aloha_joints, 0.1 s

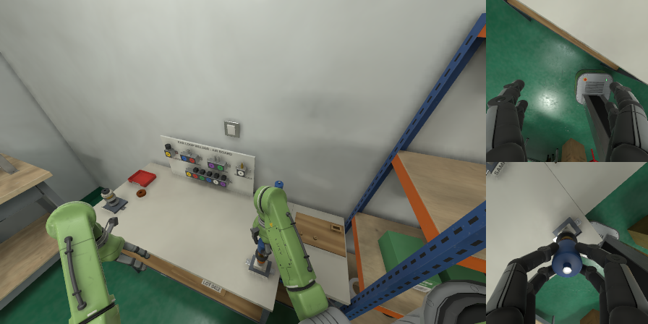R joints -12 -34 84 66 113 156 -78, 423 -126 213, 0 0 -100, -92 -38 0, 23, tips 19 -19 146, 18 20 146, -18 20 147, -18 -20 146. L joints 27 -37 95 59 72 -162 136, 394 354 251, 0 0 -100, 0 -100 0, 126, tips 18 74 147, 18 -74 147, -18 -74 147, -18 74 147. Torso joints 820. Base. Camera 118 -10 859, 78 -9 -62, -12 -99 0
[0.464, -0.637, 1.661, 1.029, 1.263, -2.827, 2.370, 1.00, 0.018, 0.074, 0.147, 0.018, -0.074, 0.147, -0.018, -0.074, 0.147, -0.018, 0.074, 0.147, -0.206, -0.588, 1.459, 1.149, 1.972, 2.725, -1.355, 0.18, 0.019, -0.019, 0.146, 0.018, 0.020, 0.146, -0.018, 0.020, 0.147, -0.018, -0.020, 0.146, 0.820, 0.000, 0.000, 0.000]

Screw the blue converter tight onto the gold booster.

[0.464, -0.638, 1.663, 1.027, 1.264, -2.828, 2.371, 1.00, 0.018, 0.074, 0.147, 0.018, -0.074, 0.147, -0.018, -0.074, 0.147, -0.018, 0.074, 0.147, -0.207, -0.585, 1.459, 1.148, 1.966, 2.733, -0.882, 0.06, 0.018, -0.005, 0.141, 0.018, 0.001, 0.139, -0.018, -0.001, 0.138, -0.018, -0.001, 0.139, 0.819, 0.000, 0.000, 0.000]
